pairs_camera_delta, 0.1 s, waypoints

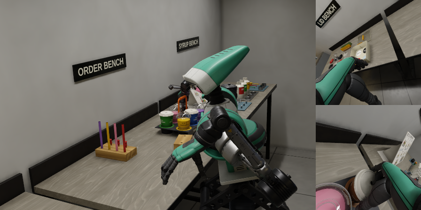R 164 14 2400, 4 95 29, -14 -29 95, 70, tips 15 -12 123, 15 104 124, 6 43 74, -10 40 66, -21 39 59. L 84 222 1063, 5 96 26, 99 -2 -13, 96, tips 15 12 123, 21 -106 124, 4 -106 125, -13 -107 122, -28 -104 102. Base. Camera 751, -5 -97 -26

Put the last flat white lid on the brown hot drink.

R: position x=+0 y=+0 z=+0 rotation rx=-0.3 ry=+0.1 rz=+0.2 grip=-19 thumb thumb_x=+0 thumb_y=+15 thumb_z=+3 index index_x=+0 index_y=-10 index_z=+3 middle middle_x=+0 middle_y=+0 middle_z=+1 ring ring_x=+0 ring_y=+0 ring_z=+0 little little_x=+0 little_y=+0 little_z=+0 | L: position x=-1 y=+0 z=+2 rotation rx=-0.1 ry=+0.1 rz=+0.0 | base forward=+0 left=+0 turn_left=+0.0
